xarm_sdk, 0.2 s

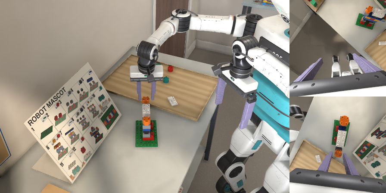R 536 -275 160, -7 -16 -98, 92 -39 0, 44. L 368 60 277, 0 0 -100, 0 -100 0, 128. Base. Camera 977 673 1001, -32 -71 -63, -91 42 0
right.set_servo_cartesian([536.1, -275.2, 160.1, 180.0, 10.1, 67.0])
right.set_gripper_position(293)
left.set_servo_cartesian([368.4, 60.4, 276.8, 179.9, 0.0, 0.1])
left.set_gripper_position(850)
base.move(0.0, 0.0, 0.0)

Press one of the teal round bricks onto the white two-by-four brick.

right.set_servo_cartesian([521.1, -292.3, 184.1, 179.9, 9.1, 70.7])
left.set_servo_cartesian([368.2, 60.3, 276.7, 180.0, 0.0, 0.1])
